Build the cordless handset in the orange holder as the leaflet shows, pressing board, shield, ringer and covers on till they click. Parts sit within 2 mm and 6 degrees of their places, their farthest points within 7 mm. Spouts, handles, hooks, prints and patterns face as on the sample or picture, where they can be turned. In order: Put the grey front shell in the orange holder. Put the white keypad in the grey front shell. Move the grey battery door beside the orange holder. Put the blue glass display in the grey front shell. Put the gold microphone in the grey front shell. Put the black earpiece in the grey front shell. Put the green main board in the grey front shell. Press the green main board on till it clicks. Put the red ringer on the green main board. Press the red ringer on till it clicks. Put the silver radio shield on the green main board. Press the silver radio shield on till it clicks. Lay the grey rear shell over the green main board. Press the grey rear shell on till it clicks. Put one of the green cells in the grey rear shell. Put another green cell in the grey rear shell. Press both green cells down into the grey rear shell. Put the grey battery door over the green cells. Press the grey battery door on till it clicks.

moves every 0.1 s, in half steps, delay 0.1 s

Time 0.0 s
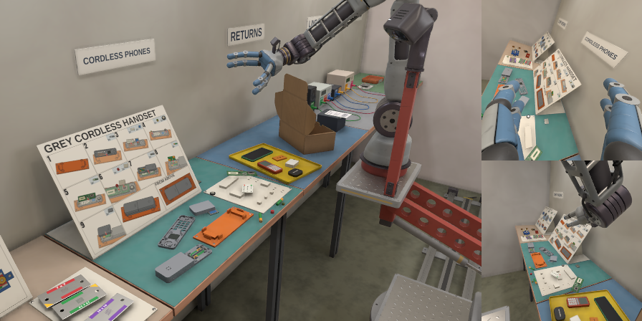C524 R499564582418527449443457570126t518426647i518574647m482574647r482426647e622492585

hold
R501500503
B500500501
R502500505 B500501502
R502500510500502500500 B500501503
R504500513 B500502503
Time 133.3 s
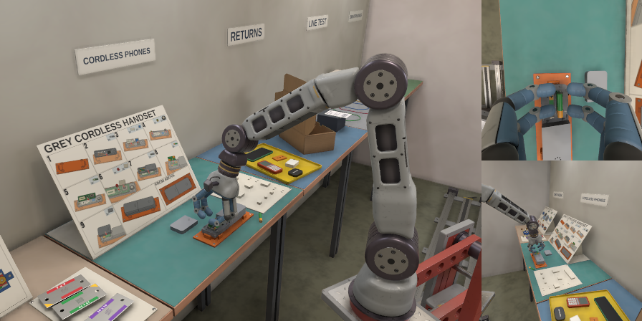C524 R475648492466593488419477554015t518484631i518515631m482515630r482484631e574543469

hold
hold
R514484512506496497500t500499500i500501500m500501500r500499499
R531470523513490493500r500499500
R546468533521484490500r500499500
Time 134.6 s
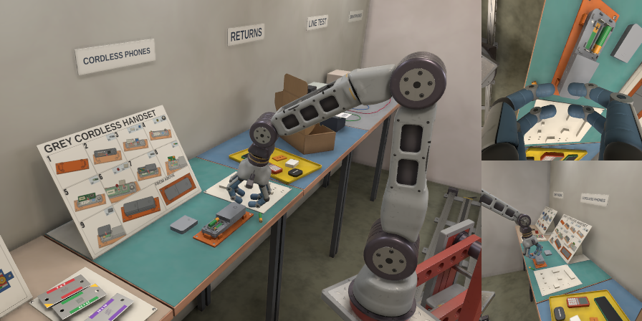C524 R504643514479595523403476511017t518483631i518516631m482516630r482484631e593540462

R551532536527482496500
R536538526517488498500
R521534516510492498500
R510522507
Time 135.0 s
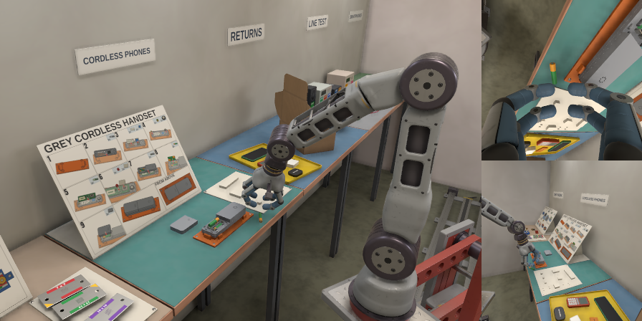C524 R512650520478591534403477497017t518483631i518516631m482516630r482484631e595540461

hold
hold
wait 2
R500520500
R500538500
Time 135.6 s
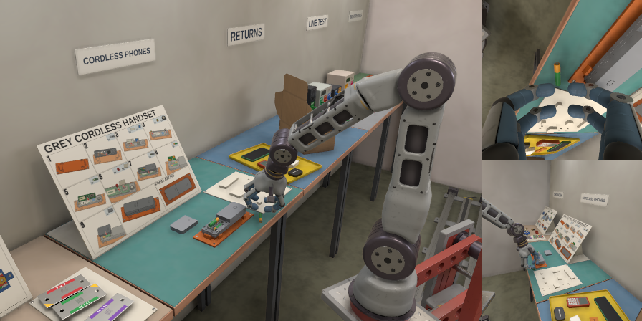C524 R512652520478591534403478497017t518483631i518516631m482516630r482484631e594540462

R500538500
R500524500
R500512500
hold
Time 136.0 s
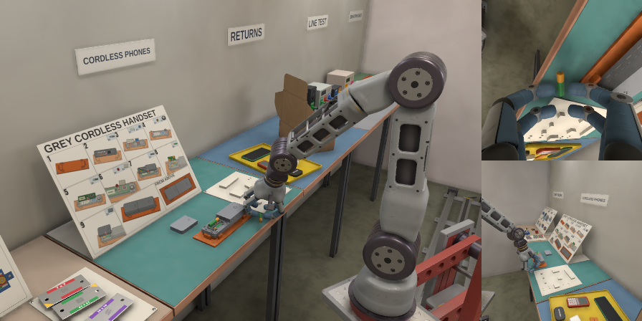C524 R512658520478591534403478497017t518484630i518516631m482516630r482484631e590541464

hold
R500504500t500503501i500496500m500497500r500504500
Rt500505501i500495500m500495500r500505500
Rt500504501i500495500r500505500
Rt500503501i500495500m500495500r500505500
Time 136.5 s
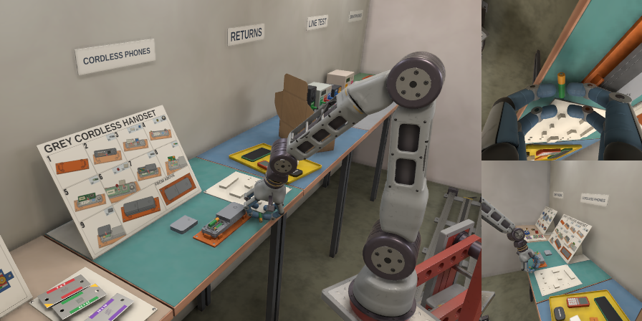C524 R513659520478591534403478497010t518487630i518513631m482513630r482487631e590541464

Rt500502501i500495500m500495500r500505500
Rt500503501i500495500m500495500r500505500
Rt500498501i500500499m500495500r500505500
Rt500499500i500499499m500498500r500502500
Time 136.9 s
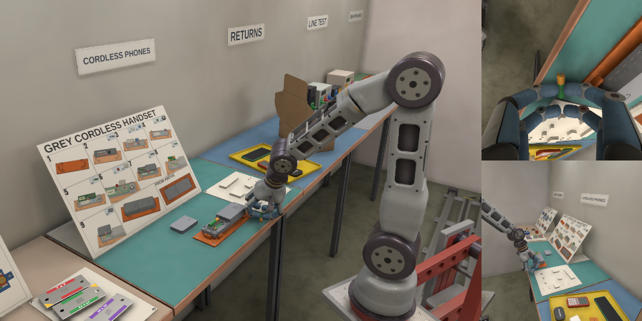C524 R513659520478591534403478497005t518489631i518510632m482508630r482492631e590541464

Rt500501499i500495497m500498498r500503498
R500504500t500503499i500493497m500496497r500504496
hold
R498498499502502501500
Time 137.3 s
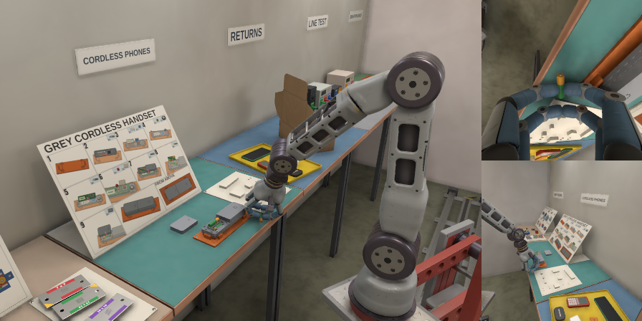C524 R512659520478591534403478497005t518489630i518510631m482507630r482494630e590541464

R494474495502504501500r500504498
R486446488501508503500t500504498
R468432474500520504500t500504498i500495498r500503499
R450434463500530504500t500503498i500497498m500498499r500502499
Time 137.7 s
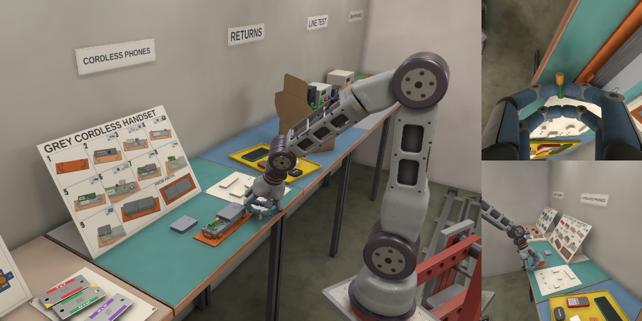C524 R510651518478591536403476502005t518488631i518509631m482507630r482494630e594540461

R438450454500536504500
R437468452501538507500i500497498
R435486451501538507500i500496498
R437498452502538505500
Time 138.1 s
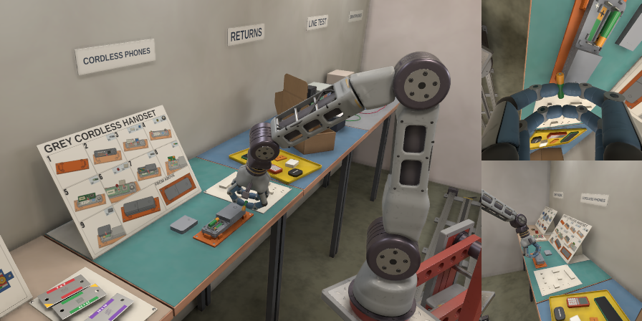C524 R498642508484590541408472527005t518489631i518509631m482507630r482494630e587541463

R438510454502536505500
R444520460503532506500
R459530470502524505500i500496499
R476532481501514503500
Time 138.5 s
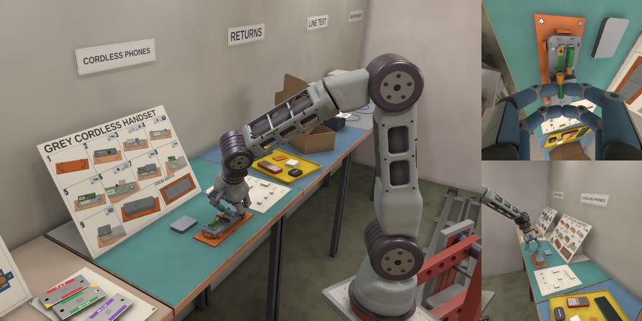C524 R485645499491589545418468548005t518489631i518509631m482507630r482494630e572543463

R490520493499506502500
R496508498
hold
hold
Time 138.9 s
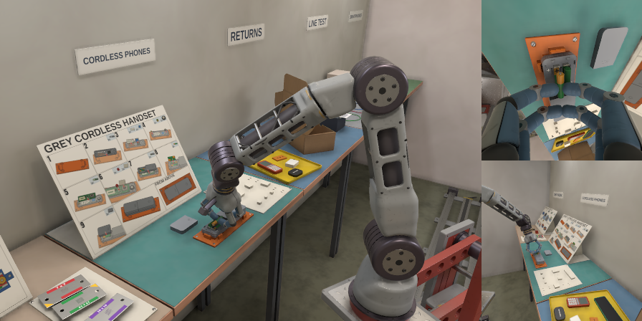C524 R483649498492589545421467552004t518489631i518509631m482507630r482494630e569544463

hold
hold
R500506500
R501512503499498502500
R501514503
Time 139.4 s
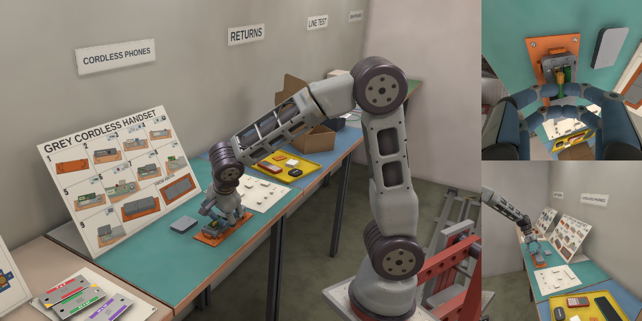C524 R483650498492589545421467551004t518489631i518509631m482507630r482494630e569544463

R500512500
hold
hold
hold
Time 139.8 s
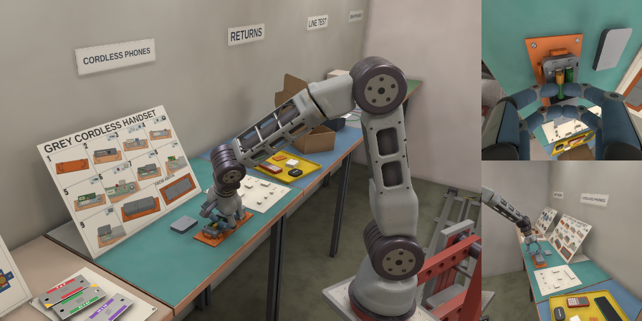C524 R483651498491589544421467551005t518489631i518509631m482507630r482494630e569544463

R499506502t500502499i500498499m500499499r500501499
Rt500501500i500499500m500499500r500501500
Rt500499500i500501500m500501500r500499500
R500506500
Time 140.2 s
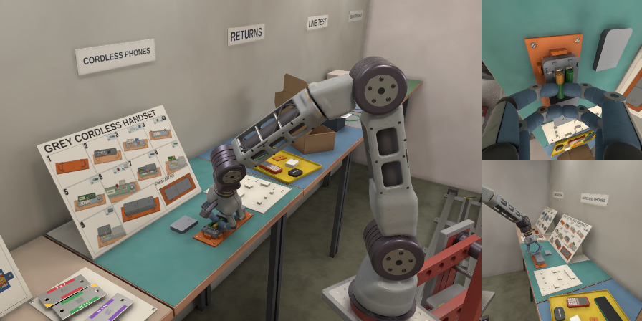C524 R483651498491589544421467551005t518488631i518509630m482507630r482493630e569544463

Rt500498500i500502501m500502500r500499500
Ri500503502r500498500
R500498500t500496500i500507502m500504500r500495500
R500494500i500508503m500504500
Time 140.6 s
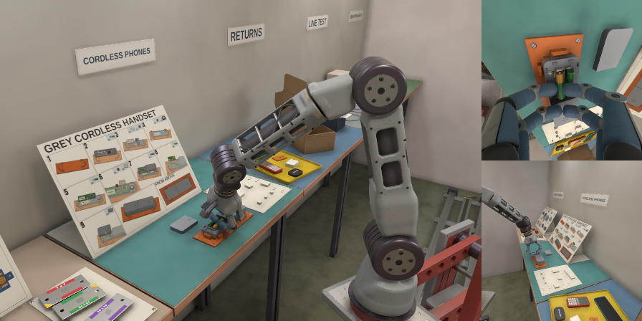C524 R483651498491589544421467551009t518486631i518510629m482509630r482491630e569544463

R497494501t500498500i500508502r500497500
Ri500502500m500504500r500496500
Rt500501499
Rt500501499i500498499
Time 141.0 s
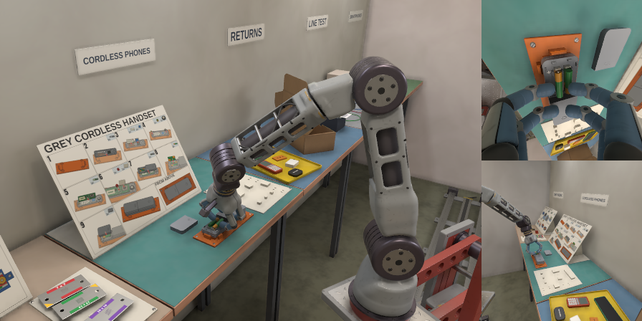C524 R483650498491589544421467551017t518484631i518517631m482514630r482486630e569544463

Rt500501500m500501501
Ri500499500
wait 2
R496500498490498497500t500504500i500497500m500496500r500503500
R493500496479498496500t500505500i500495500m500495500r500504501
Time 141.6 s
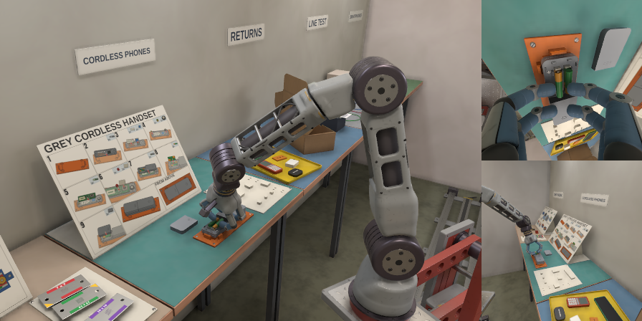C524 R483650498492590542420469551014t518485631i518515631m482514631r482486630e569544464

R491500495470498493500t500505500i500495500m500495500r500504501
R489500494465496493500t500499500i500495500m500495500r500505500
R488502494463496494500t500497500i500495500m500495500r500505500
R488502494464496495500i500495500m500495500r500505500
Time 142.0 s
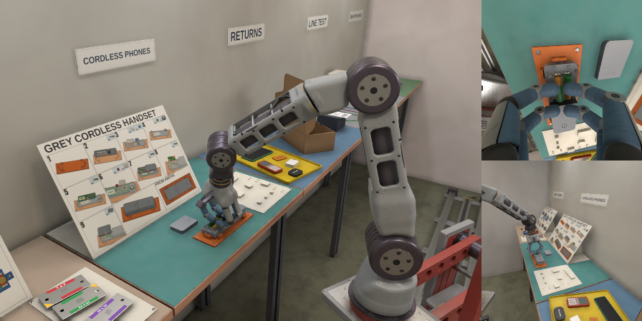C524 R481651496495598520418485555005t518488631i518509631m482508631r482491631e566545467

R488502494471498496500t500500499i500497500m500498500r500503500
R491502495477498497500t500502500i500500499m500499499r500501499
R495504497486498497500i500499500m500498499r500502499
R497506501492500498500t500505500i500498500m500497499r500503499
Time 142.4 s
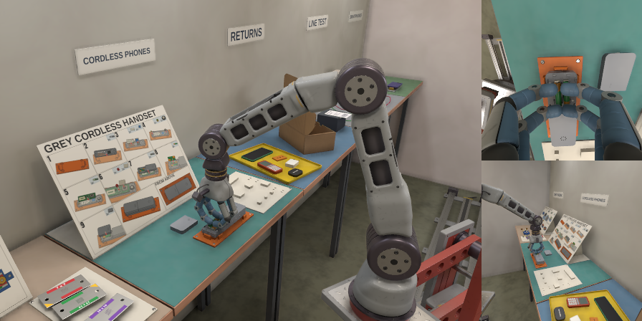C524 R479651495498600503417497555002t518488630i518507630m482507631r482493631e563546470

R498512499t500506500
R500516500
R503524499t500505500
R503532499t500500499i500499500m500499500r500502499
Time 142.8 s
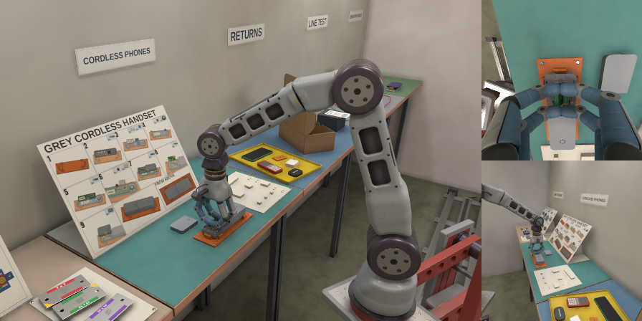C524 R479652495498600502417497555000t518493631i518505630m482505629r482493630e562546471

R503532499r500502500
R503532499
hold
hold
hold
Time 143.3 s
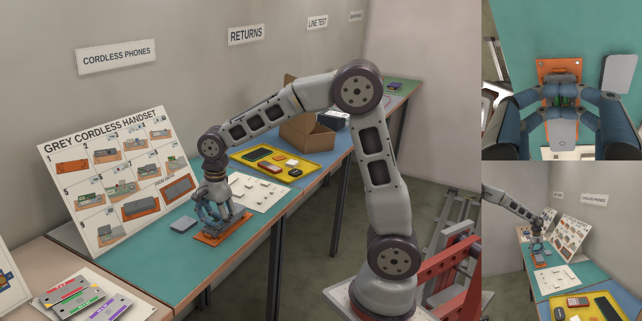C524 R479653495498600502417497556000t518492630i518504628m482505627r482493628e561546471

R503510499i500500502r500502502
R503492499t500497501i500505502m500504504r500498502
R503478499t500491501i500512502m500511503r500490502
R502468501t500488501i500515500m500514501r500487500
R500476500m500512500r500488500
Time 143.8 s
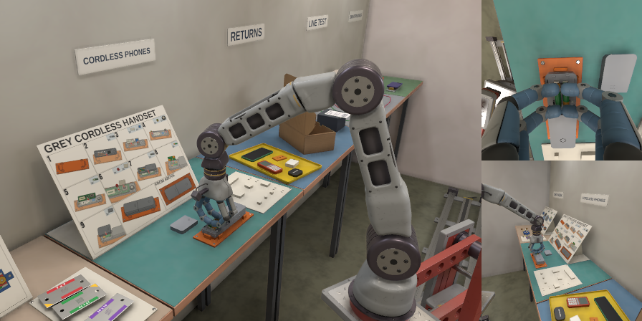C524 R479650495499600502417498555009t518486631i518511631m482511630r482488630e563546470

Rt500495500
hold
hold
hold
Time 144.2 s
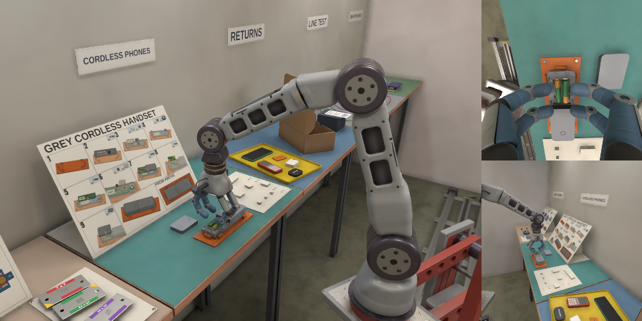C524 R479648495499600501417498556026t518479631i518520630m482521630r482479630e564546470

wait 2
R502504501t500506499i500497500m500497500r500503500
R502506501t500507499i500495500m500495500r500505500
R501508503
R501506503t500503500i500495500m500495500r500505500
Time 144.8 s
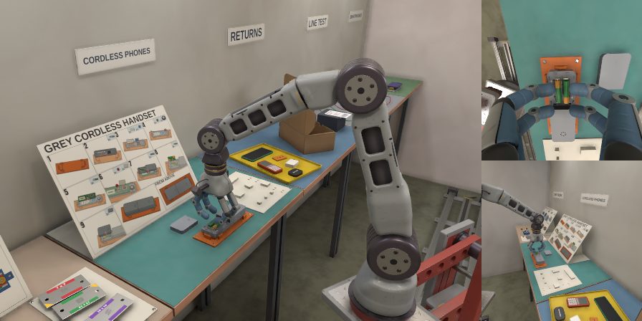C524 R479649495499600501417498555016t518485630i518517630m482517630r482483630e563546470

R503506504i500495500m500495500r500505500
R504508502t500502500m500495500r500505500
R502508501t500503500i500495500m500495500r500505500
R501506503t500503500i500495500m500495500r500505500
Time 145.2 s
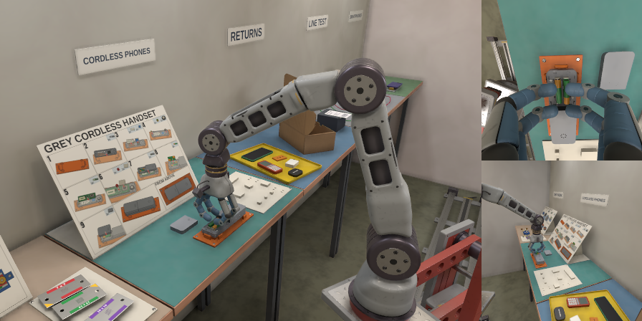C524 R480650495498600501417498555009t518487630i518512630m482512630r482488630e563546470

R501506503t500503500i500495500m500495500r500505500
R502508501t500504500i500495500m500495500r500505500
R500512500t500504500i500495500m500495500r500505500
R500512500t500504500
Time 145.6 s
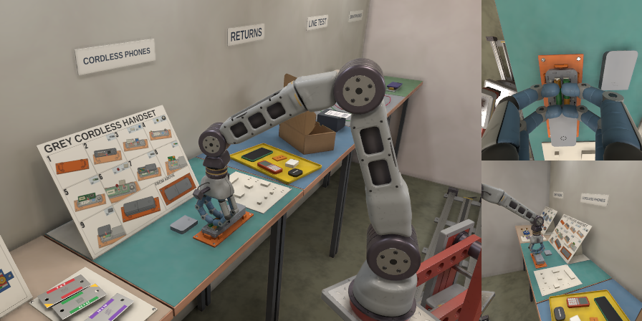C524 R480652496498600501417498555000t518492631i518506631m482506631r482493631e562546471

R499510497t500504500
R498512495t500500499i500499499m500499500
R498514495t500500499i500498499m500498500r500503499
R497518494
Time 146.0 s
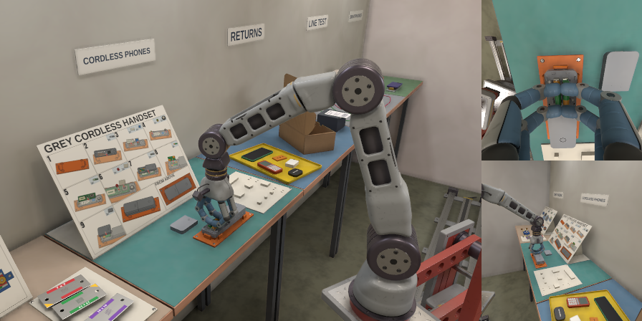C524 R480652496498600502417498556000t518492631i518505630m482505629r482493631e562546471

R498524495
R498530495m500499501r500502500
R500530496
hold
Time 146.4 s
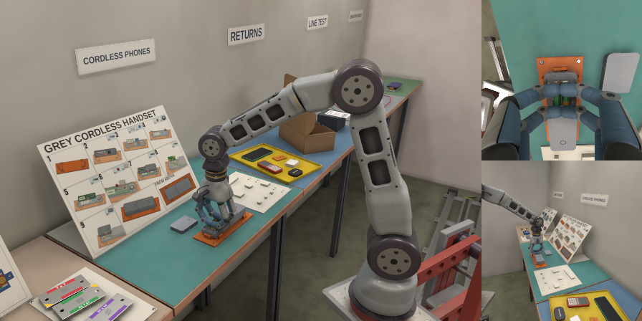C524 R479653495498600502417497556000t518492629i518505629m482505628r482493629e562546471

hold
hold
R499508497
R499490497t500498501i500503502m500502502r500499501
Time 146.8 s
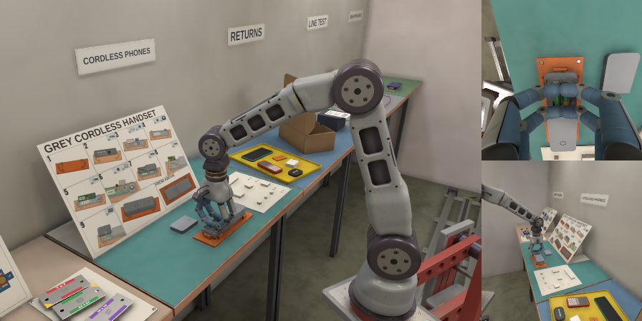C524 R479653495498600502417498556000t518492630i518505629m482505629r482493630e562546471

R501476498t500492502i500510502m500509502r500492501
R501466498t500488501i500515501m500514501r500487500
R500476500t500489500i500513500m500513500r500488500
Rt500494500
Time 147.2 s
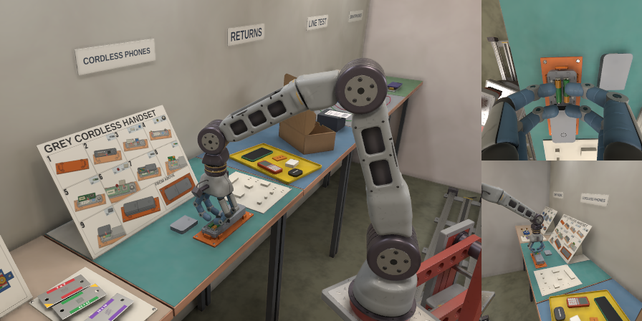C524 R479648495498600501417498555020t518481631i518517631m482517631r482483631e564546470

Rr500496500
Ri500502500
Rt500500499
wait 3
R500504500t500502500i500498500m500498500r500502500
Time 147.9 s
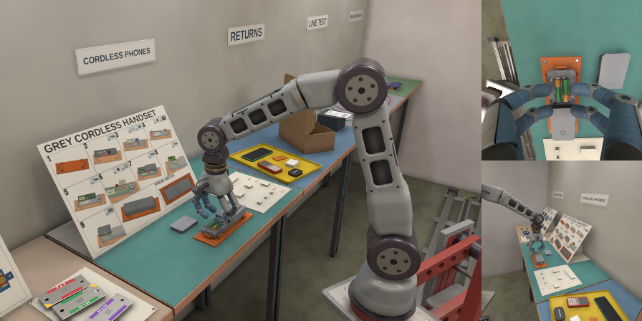C524 R479648495499600501417498556026t518479630i518521631m482521630r482479631e564546470

R500506500t500505500i500495500m500495500r500505500
R498508499i500495500
R498508499t500504500i500495500m500495500r500505500
R500508500t500503500i500495500m500495500r500505500
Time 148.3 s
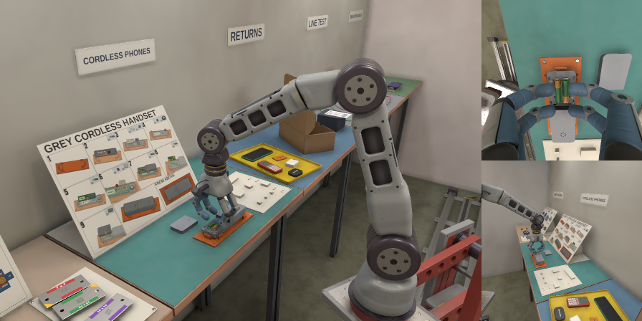C524 R479649495499600501417498556016t518484630i518516631m482516630r482484631e563546470

R499508502i500495500m500495500r500505500
R499508502t500503500i500495500m500495500r500505500
R498508499t500503500i500496500r500504500
R500510500t500504500
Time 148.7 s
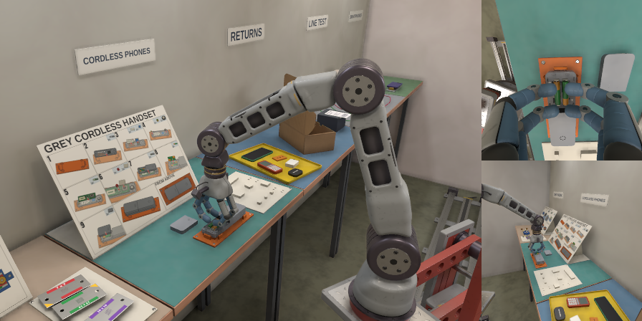C524 R479651495498600501417498556008t518487630i518511631m482511630r482489631e562546470

R500512500t500499500i500499499r500501499
R500514500t500499500i500498499m500498500r500502499
R498518499t500502500i500499500m500499500r500501500
R500520500t500501500i500499500r500501500
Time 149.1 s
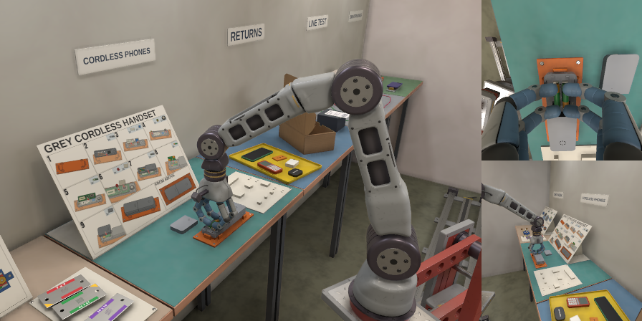C524 R479653495498600502417498555005t518488630i518509629m482509629r482491630e561546471

R501528498
R501536498
R502542496
hold
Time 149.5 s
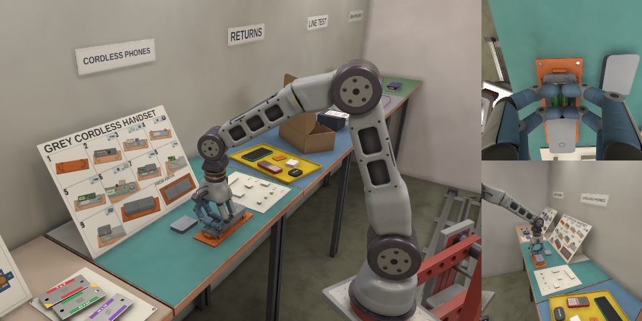C524 R479654495498600502417497555003t518489627i518508627m482508627r482492627e561546471

R501540498
hold
hold
hold
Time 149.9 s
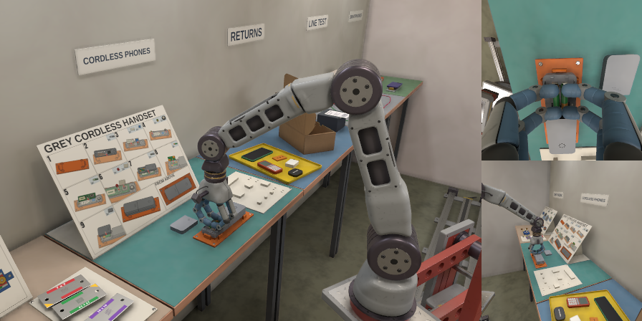C524 R479654495498600501417497555003t518489627i518508627m482508627r482492626e561547471

R501524498i500501503
R501510498t500497504i500504504m500504504r500496504
R501494498t500493504i500509504m500509504r500490504
R503480499t500490503i500513503m500513503r500487503
R503470499t500491501i500511501m500511501r500489501
